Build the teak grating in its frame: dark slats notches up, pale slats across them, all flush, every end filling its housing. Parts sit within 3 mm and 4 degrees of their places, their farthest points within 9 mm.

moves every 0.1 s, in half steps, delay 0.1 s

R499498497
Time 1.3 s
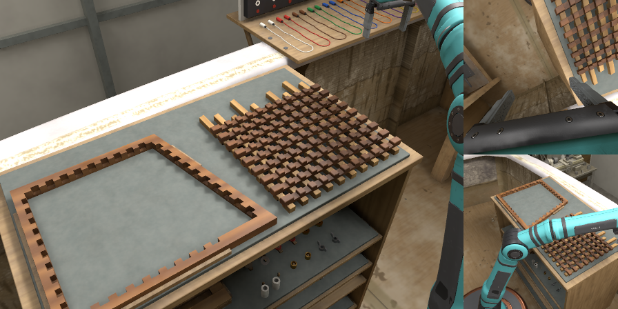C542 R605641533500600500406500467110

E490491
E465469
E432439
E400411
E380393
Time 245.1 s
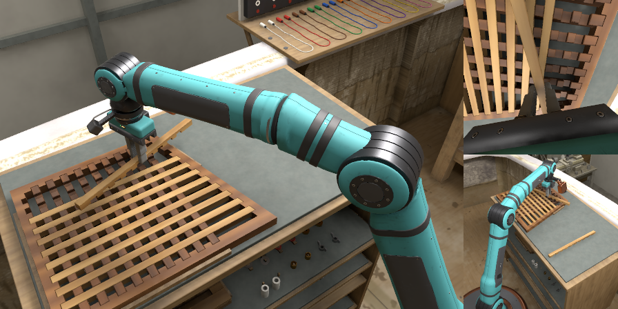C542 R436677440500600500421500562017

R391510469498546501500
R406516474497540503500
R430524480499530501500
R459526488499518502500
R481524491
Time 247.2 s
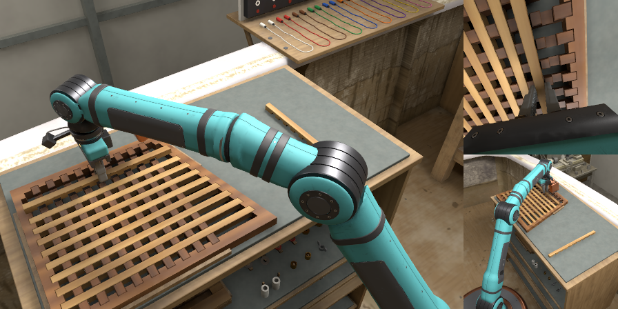C542 R415686434500600500444500583017

R501518498
R502514497
R499514497
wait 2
R501508498
R501504498
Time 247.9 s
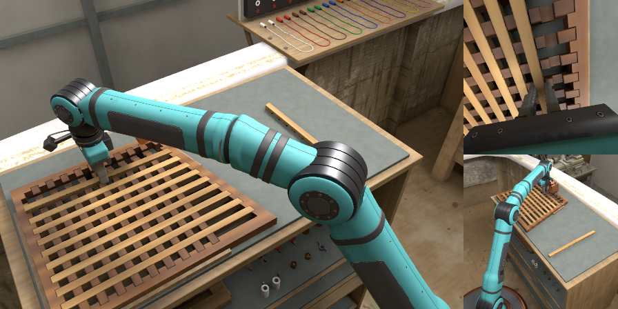C542 R415688435500600500444500583017

hold
hold
R503496499
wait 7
R503496499500500500511
hold
hold
hold
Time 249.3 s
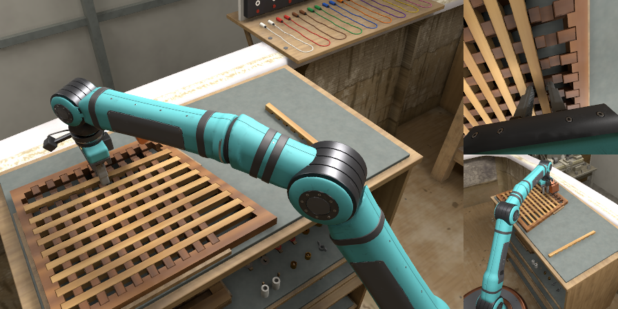C542 R415688435501600500444500583028

hold
R502490497
R501480496
R503476492501500503500
R509480487
R515490481
R517496478500500500500
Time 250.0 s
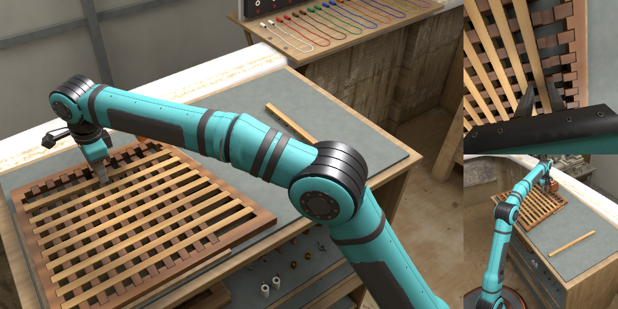C542 R415686434500600500444500583028

R515502481
R509506489
R506510494
R501512498
R501514498
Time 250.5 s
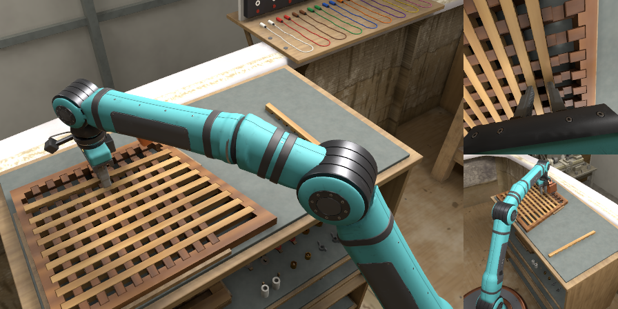C542 R417687431500600500444500583028

R501516498
R501520498
R501522498
R503520499
hold
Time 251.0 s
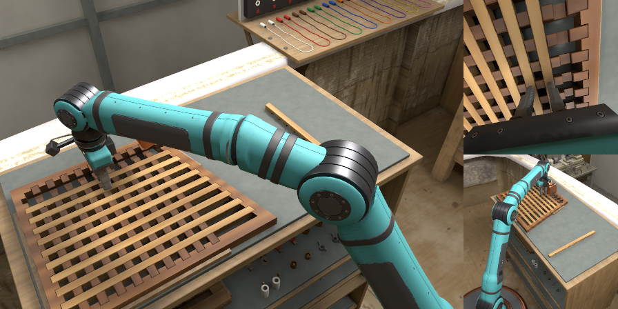C542 R417688431500600500444500583028

R501514498
R501506498
R501502498
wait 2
R503500499
R504488501
R512474503500496500500
R543464514500486500500
R577462525500474500500
R607470536500464500500
